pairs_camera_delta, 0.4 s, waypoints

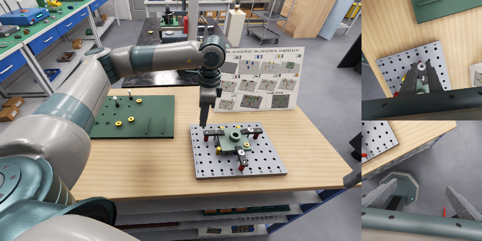R 429 157 336, 0 71 71, 86 36 -36, 128. L 84 0 630, 0 71 71, 10 -70 70, 22. Base. Head 31 45. Camera 573, 0 -71 -71

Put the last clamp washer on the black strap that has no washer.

R: position x=+0 y=+1 z=+0 | L: position x=+56 y=+20 z=+4 rotation rx=+0.3 ry=-3.7 rz=-4.1 grip=-22 | base forward=+0 left=+0 turn_left=+0.0
